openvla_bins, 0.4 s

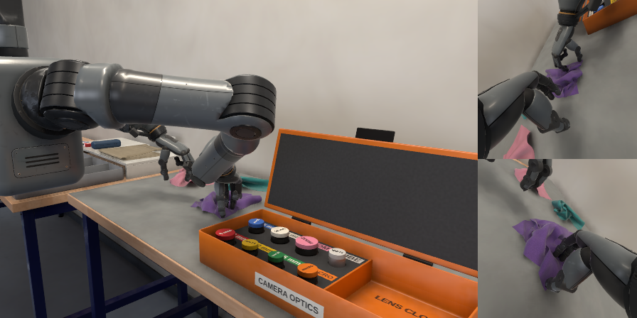R -37 144 1125, 2 97 26, 26 -26 93, 47, tips 16 11 123, 26 74 125, 6 75 124, -13 40 67. L -197 55 1218, 3 98 22, -99 0 14, 55, tips 17 -11 124, 27 -82 125, 6 -83 124, -13 -40 67. Camera 397, 0 -98 -21

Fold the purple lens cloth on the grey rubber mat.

128 128 128 128 128 128 0 130 148 122 126 115 125 128 115 125 128 128 125 128 128 128 128 128 128 146 128 128 128 128 128 128 128 128 128 128 128 128
